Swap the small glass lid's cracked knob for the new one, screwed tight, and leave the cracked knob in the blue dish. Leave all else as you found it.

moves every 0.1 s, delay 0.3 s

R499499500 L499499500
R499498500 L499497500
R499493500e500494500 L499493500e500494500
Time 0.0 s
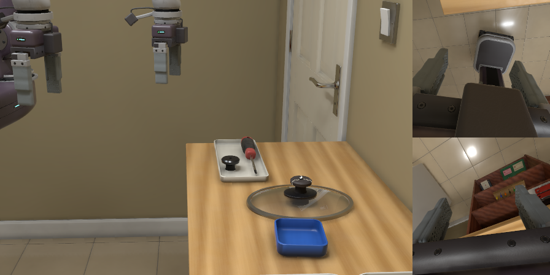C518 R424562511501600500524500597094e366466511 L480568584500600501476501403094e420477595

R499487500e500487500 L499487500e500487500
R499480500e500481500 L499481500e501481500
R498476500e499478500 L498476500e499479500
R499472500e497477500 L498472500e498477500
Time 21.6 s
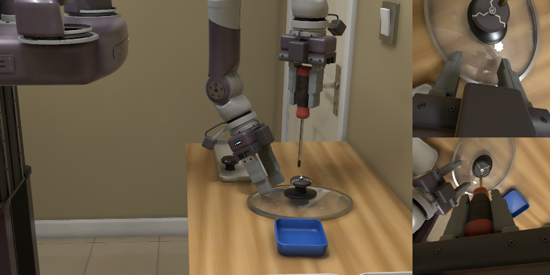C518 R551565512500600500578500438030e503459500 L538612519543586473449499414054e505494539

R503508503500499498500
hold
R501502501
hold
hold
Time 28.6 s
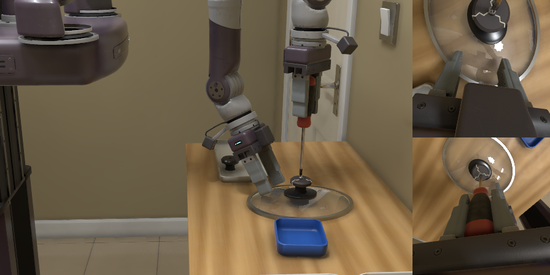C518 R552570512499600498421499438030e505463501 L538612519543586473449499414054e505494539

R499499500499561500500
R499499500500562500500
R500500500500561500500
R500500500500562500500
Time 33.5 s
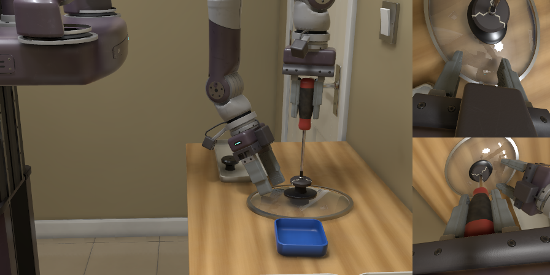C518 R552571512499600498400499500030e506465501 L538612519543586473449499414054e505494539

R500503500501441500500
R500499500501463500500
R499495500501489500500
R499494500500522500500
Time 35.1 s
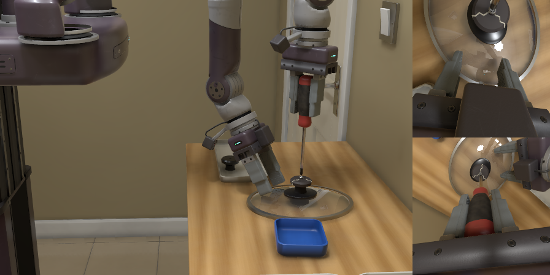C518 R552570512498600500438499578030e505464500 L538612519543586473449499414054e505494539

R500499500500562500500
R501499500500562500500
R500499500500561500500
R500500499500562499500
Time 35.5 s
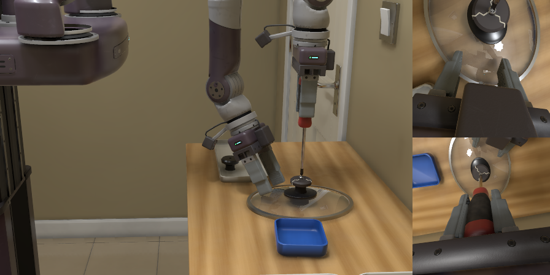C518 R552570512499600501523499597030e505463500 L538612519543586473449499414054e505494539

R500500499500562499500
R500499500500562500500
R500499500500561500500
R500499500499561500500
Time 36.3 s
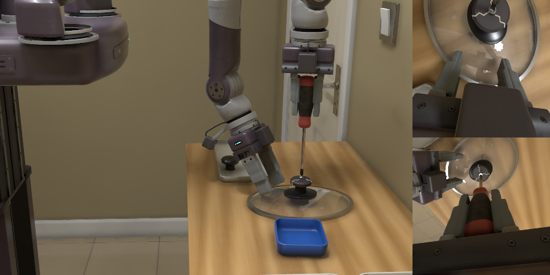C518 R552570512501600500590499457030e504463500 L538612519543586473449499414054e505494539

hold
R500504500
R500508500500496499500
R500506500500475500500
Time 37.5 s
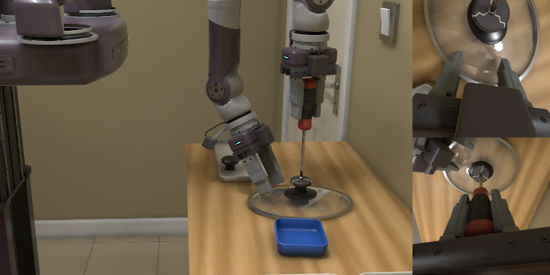C518 R552571512500600502585499553030e505464500 L538612519543586473449499414054e505494539

R500504499501438500500
R500504500501438500500
R500503500501438499500
R500504500501437499500
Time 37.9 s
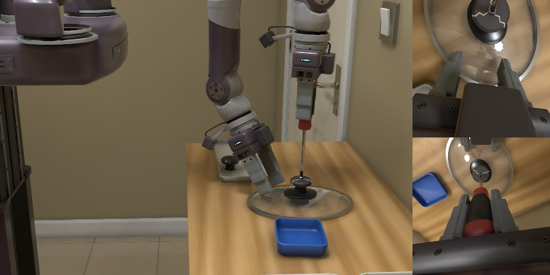C518 R552571512498600501511499599030e506465500 L538612519543586473449499414054e505494539

R500504500501437500500
R500504500501437500500
R500504500501437500500
R500504500501438500500
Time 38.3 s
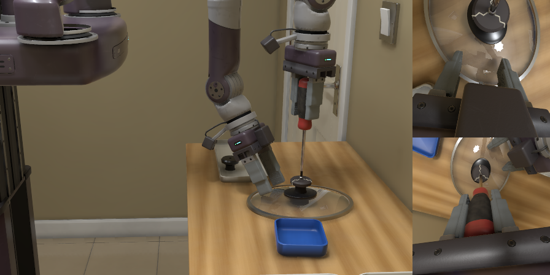C518 R552571512498600499429499571030e506465500 L538612519543586473449499414054e505494539

R500504500501438500500
R500504500501437500500
R500504500501437500500
R500504500501438500500
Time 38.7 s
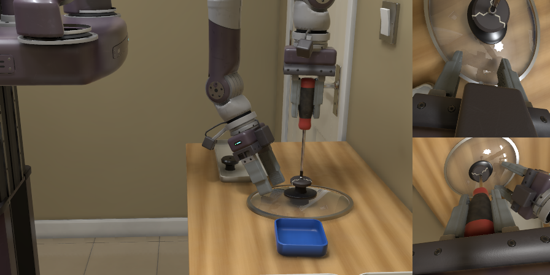C518 R552571512499600498401499489030e505465501 L538612519543586473449499414054e505494539

R500503500501442500500
R500499500501462500500
R500495500501489500500
R499495500500522500500
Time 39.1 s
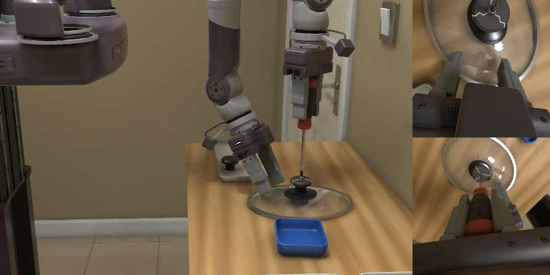C518 R552571512500600498445498416030e505464501 L538612519543586473449499414054e505494539

R499497500500547500500
R499499499500559500500
R499499499500561500500
R499499500499561500500
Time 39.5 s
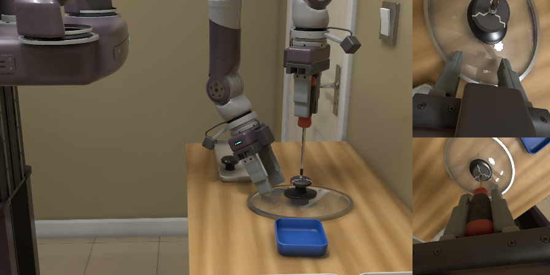C518 R552570512500600498428499430030e504464501 L538612519543586473449498414054e505494539

R499499500499562500500
R500500500500562500500
R500500500500561500500
R499499500500562500500
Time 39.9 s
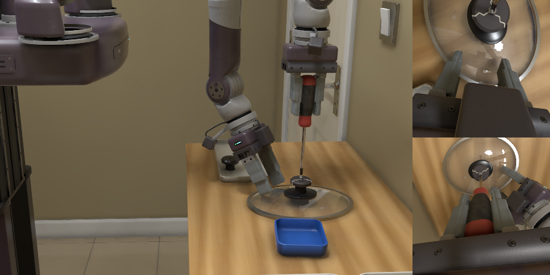C518 R552569512498600499401499512030e505464500 L538612519543586473449499414054e505494539

R499499500500562499500
R500500499500562499500
R500500499500561500500
R500499500500562500500
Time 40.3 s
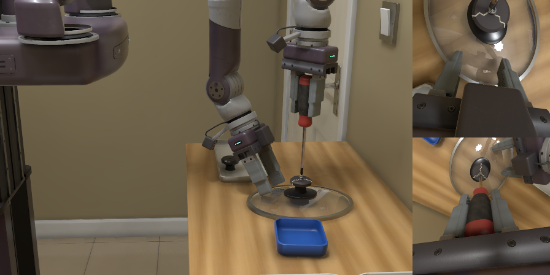C518 R552570513499600501448499585030e505464500 L538612519543586473449499414054e505494539

R500499500500563500500
R499499500500562500500
R500499499500562500500
R500499499500561500500
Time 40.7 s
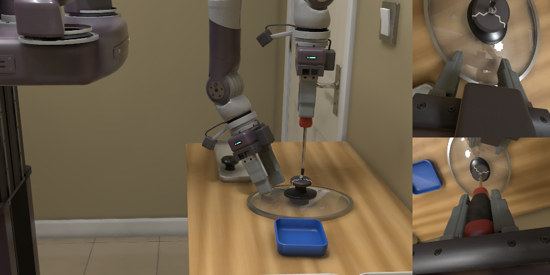C518 R552570513499600502534499594030e505463500 L538612519543586473449499414054e505494539

R500500500500561500500
R500500500499561500500
R500499500499562500500
R500499499500562499500
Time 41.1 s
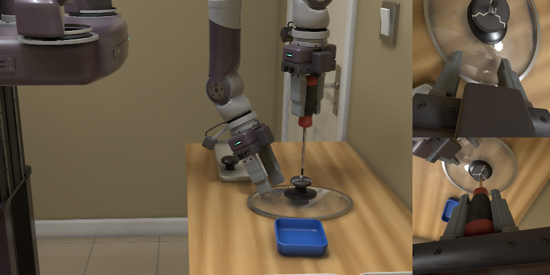C518 R552570512501600502595499532030e504463499 L538612519543586473449499414054e505494539

R499499499500558499500
R499500499500537500500
R500500500500514500500
hold
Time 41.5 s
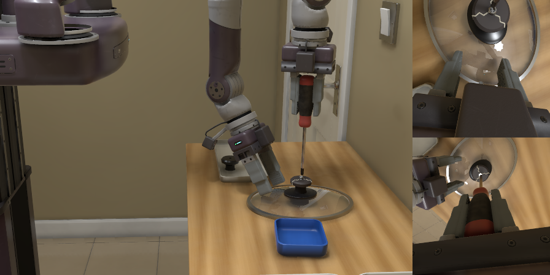C518 R552570512502600501585499448030e504463500 L538612519543586473449499414054e505494539

hold
R499503499500500500500
R498507499500496500500
R499506499500475500500
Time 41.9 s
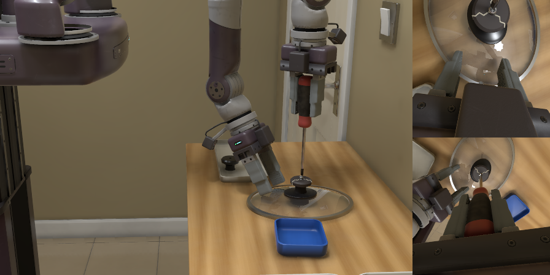C518 R552570512502600500578499438030e504463500 L538612519543586473449499414054e505494539

R499504500500452500500
R499504500500440500500
R499504499501438500500
R500504499501438501500
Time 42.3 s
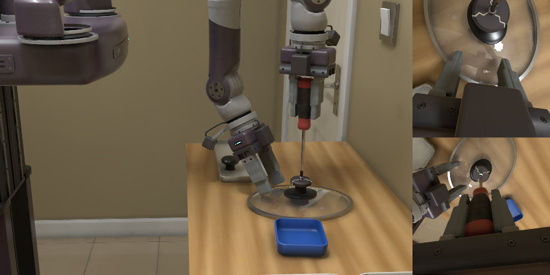C518 R552571512502600501595499468030e505464500 L538612519543586473449499414054e505494539

R500504499500439501500
R499504500500437500500
R499504500501437500500
R499504499501438500500
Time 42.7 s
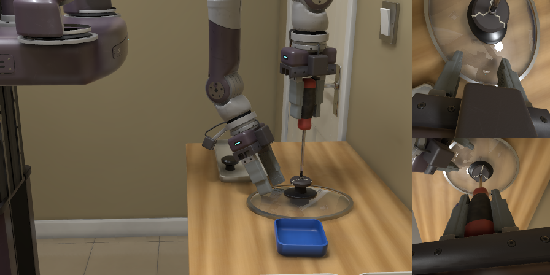C518 R552571512500600502585499553030e505464499 L538612519543586473449499414054e505494539

R499504499501437500500
R499504499501437500500
R500504500500437500500
R500504500500438500500
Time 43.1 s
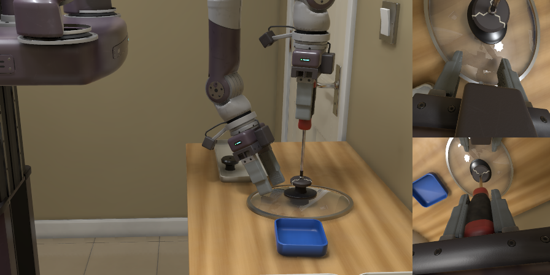C518 R552571512499600501511499599030e505465499 L538612519543586473449499414054e505494539

R500504500501438500500
R499504499501437500500
R499504500501437500500
R500504500501437500500
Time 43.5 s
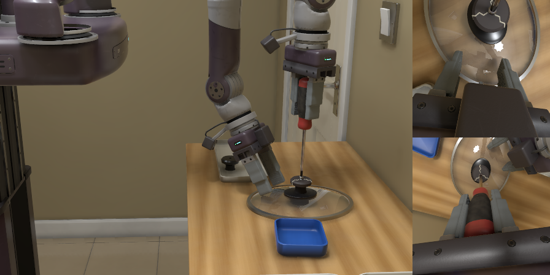C518 R552571512498600499429499571030e505465500 L538612519543586473449499414054e505494539

R500504500501437501500
R500504500501438501500
R499504500501437500500
R499504500501437500500
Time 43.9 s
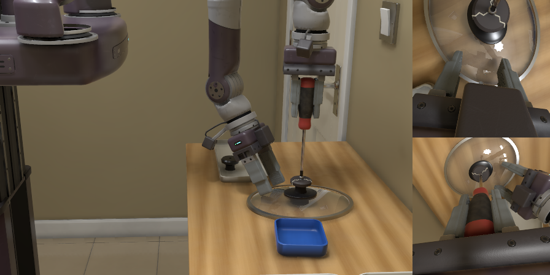C518 R552571512499600498401499489030e505465500 L538612519543586473449499414054e505494539

R499503500501442500500
R499499500500463500500
R499495500500489500500
R499495499500522500500
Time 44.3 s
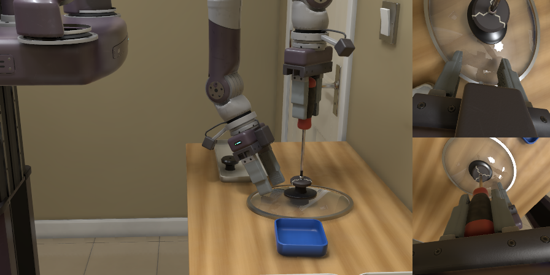C518 R552571512501600498445499416030e505464501 L538612519543586473449499414054e505494539

R499497499500547500500
R499499500500559500500
R500499500500561500500
R500499500500561500500
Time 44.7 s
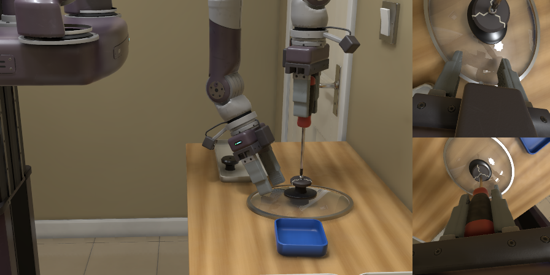C518 R552570512500600498429499430030e504463500 L538612519543586473449498414054e505494539

R499499500500562500500
R499499500500562500500
R499499500500561500500
R500500500499561500500
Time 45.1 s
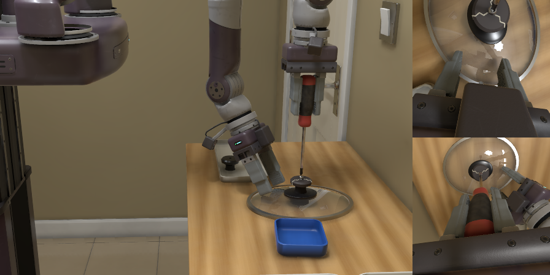C518 R552569512499600499401499512030e504464500 L538612519543586473449499414054e505494539

R500500499499562500500
R500499500500562500500
R500499500500562499500
R500499500500562499500
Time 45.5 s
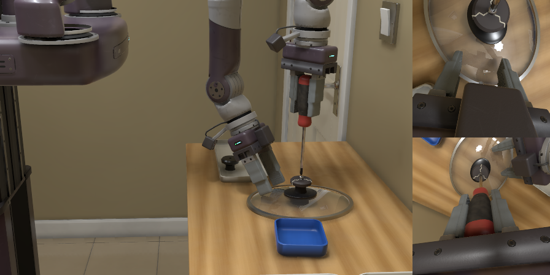C518 R552570512498600500447499585030e505464500 L538612519543586473449499414054e505494539

R499500500500561500500
R499500499500561500500
R500500499500562500500
R500499500500562500500
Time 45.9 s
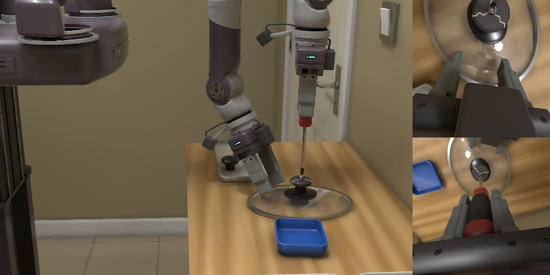C518 R552569512499600502533499594030e504463499 L538612519543586473449499414054e505494539

R500499500500562500500
R500499500499562499500
R500499499499562499500
R500499499500562500500
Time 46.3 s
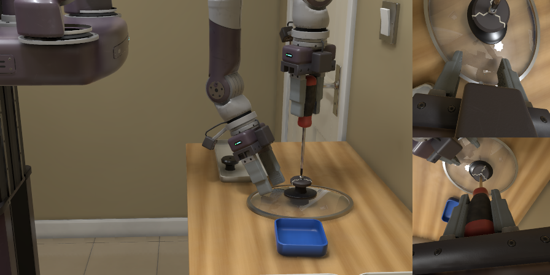C518 R552569512500600502595499532030e504463499 L538612519543586473449499414054e505494539

R500500499500558500500
R500500499500537500500
hold
R499499500
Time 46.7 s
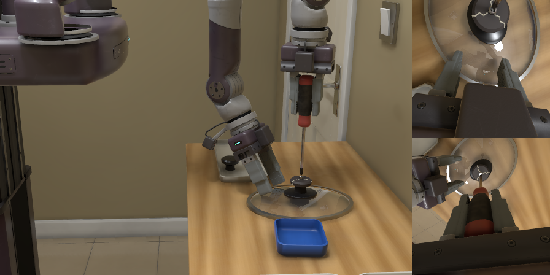C518 R552569512501600501585499447030e504463500 L538612519543586473449499414054e505494539

hold
hold
hold
R500504499
R500508499500496500500
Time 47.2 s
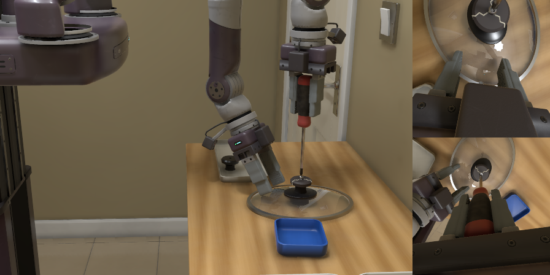C518 R552569512502600501578499438030e504463500 L538612519543586473449499414054e505494539

R500506500500476500500
R499505500500453500500
R499504500500441500500
R500504499501438500500
R500504499501437500500
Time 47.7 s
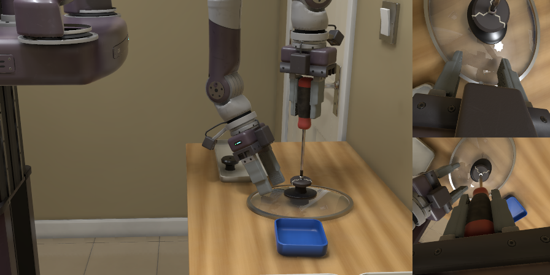C518 R552571512501600501586499449030e504464500 L538612519543586473449499414054e505494539

R500504499501437500500
R499504500500437500500
R499504500500437500500
R499504500501438500500
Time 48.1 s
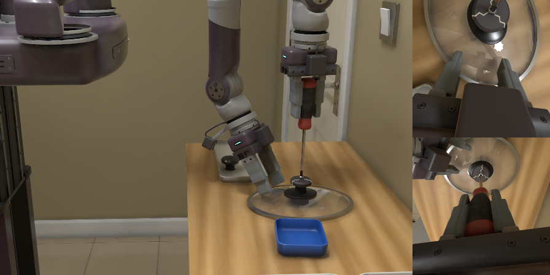C518 R552571512500600502590499543030e505464499 L538612519543586473449499414054e505494539

R500504499501438500500
R500504499501438500500
R500504500501437500500
R500504500501437500500
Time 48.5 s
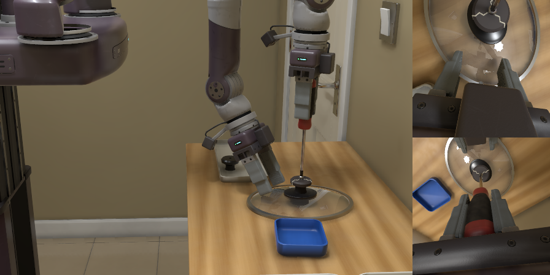C518 R552571512499600501523499597030e505465500 L538612519543586473449499414054e505494539

R499504500501438500500
R499504500501438500500
R499504500501437500500
R500504500501437500500
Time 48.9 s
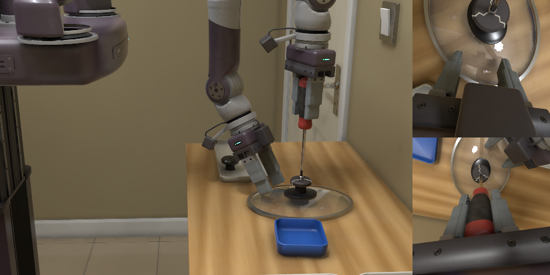C518 R552571512498600500438499578030e505465500 L538612519543586473449499414054e505494539

R500504499501437500500
R500504500501438500500
R499504500501438500500
R499504500500437500500
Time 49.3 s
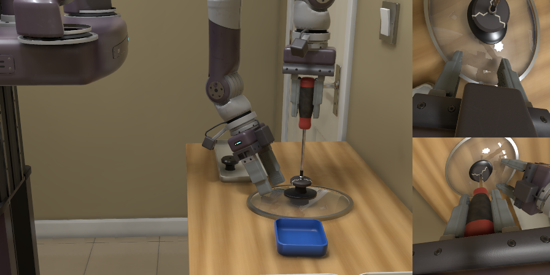C518 R552571512499600498400499500030e505465500 L538612519543586473449499414054e505494539

R499503500500442500500
R500499499500463500500
R500496499501489501500
R500495499500522500500
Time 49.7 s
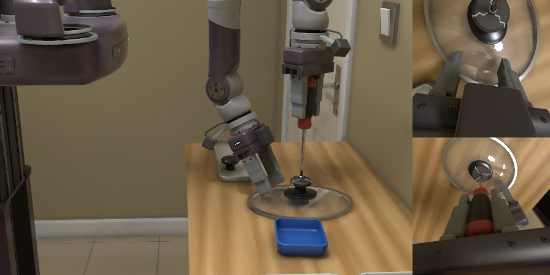C518 R552571512501600498437499422030e504464501 L538612519543586473449499414054e505494539

R499496500500547500500
R498498500500559500500
R499499500500561500500
R499500500499561500500
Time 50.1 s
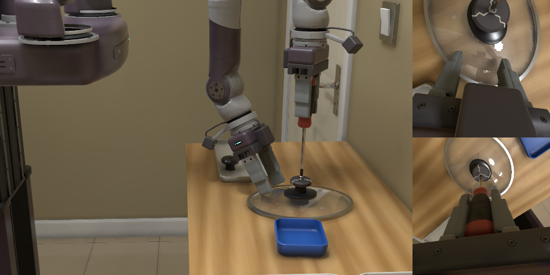C518 R552570512501600498436499423030e504463500 L538612519543586473449498414054e505494539

R500500500499562500500
R500499500500561500500
R500499500500562500500
R499499499500562500500
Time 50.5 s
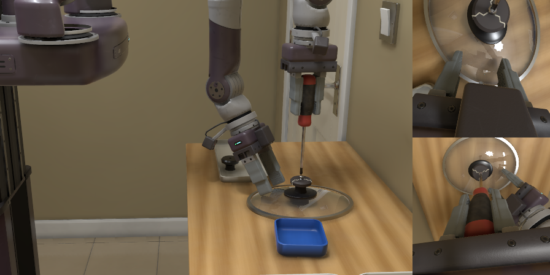C518 R552569512499600498400499500030e504464500 L538612519543586473449499414054e505494539

R499500500500562500500
R500499500500562500500
R500499500499561500500
R500499500499562500500
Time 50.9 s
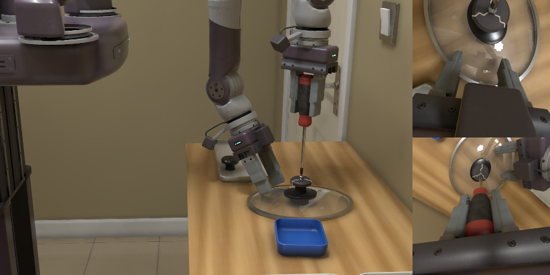C518 R552569512498600500439498579030e505464500 L538612519543586473449499414054e505494539

R500500500500561499500
R500500499500561499500
R499499499500562500500
R499499500500562500500
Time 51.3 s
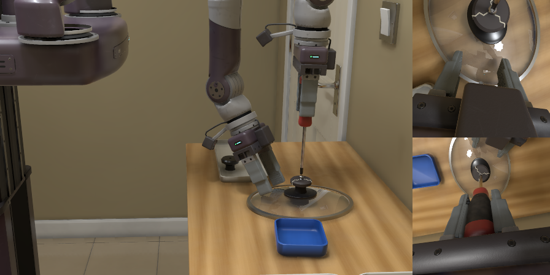C518 R552569512498600501523499597030e504464499 L538612519543586473449499414054e505494539

R500500500500562500500
R500500499500562500500
R500499499499561500500
R500499499499562500500
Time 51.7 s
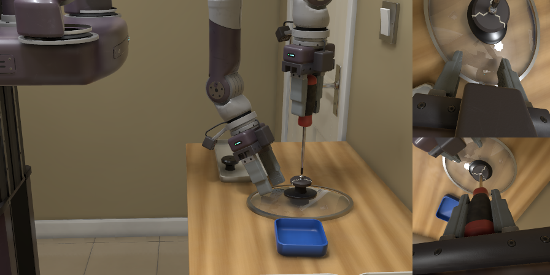C518 R552569512500600502590499543030e504463499 L538612519543586473449499414054e505494539

R500499500499557499500
R500500500500538499500
hold
hold
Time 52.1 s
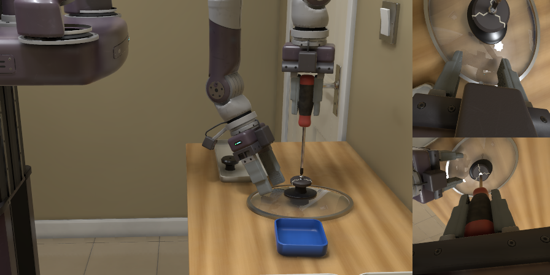C518 R552569512501600501590499456030e504463500 L538612519543586473449499414054e505494539

R499499499500500500500
hold
hold
R500504500
R499508500500496500500
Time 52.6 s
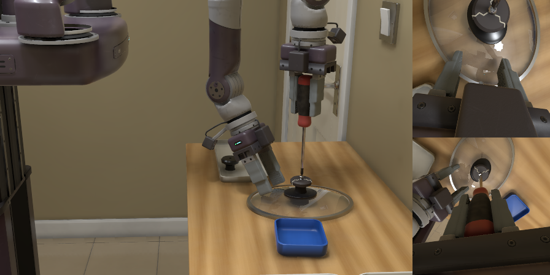C518 R552569512502600500578499438030e504463500 L538612519543586473449499414054e505494539

R499506500500476500500
R499505500500454500500
R499504499501443500500
R499504499501440501500
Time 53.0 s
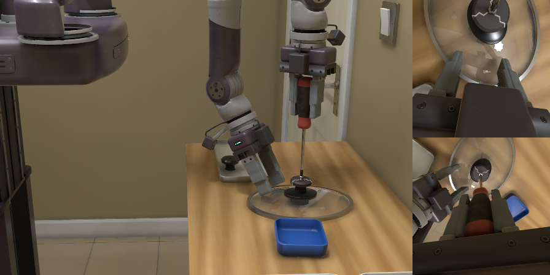C518 R552571512502600500586498449030e504464500 L538612519543586473449499414054e505494539

R499504500500440500500 L499507500
R499504500500440500500
R499504499501439500500 L499506501
R500504499501440501500
